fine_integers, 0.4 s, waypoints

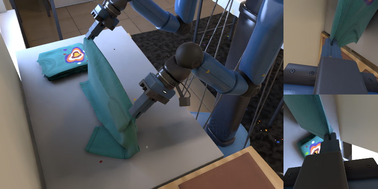R 519 -234 238, 73 0 -68, 68 0 73, 3. L 520 204 237, 74 0 -68, -68 0 -74, 4. Base. Camera 725 684 832, -30 -64 -71, -90 43 0
51893,-23358,23831,17363,17321,7567,339,51982,20412,23661,-17307,17335,-7614,362,0,0,0

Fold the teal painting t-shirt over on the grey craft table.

47799,-23087,19842,17681,17616,7258,292,47860,20683,19623,-17559,17588,-7343,0,-2,-2,1
